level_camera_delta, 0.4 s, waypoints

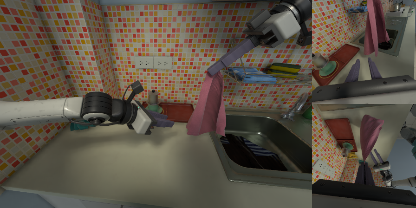R 182 95 363, -64 74 22, -30 2 -95, 2. L 44 287 341, 71 54 45, 53 3 -85, 32. Base. Head 6 31. Camera 453, 0 52 85, 100 0 0

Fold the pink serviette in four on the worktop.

R500500500498502501501 L500500500497498498500 B500500500
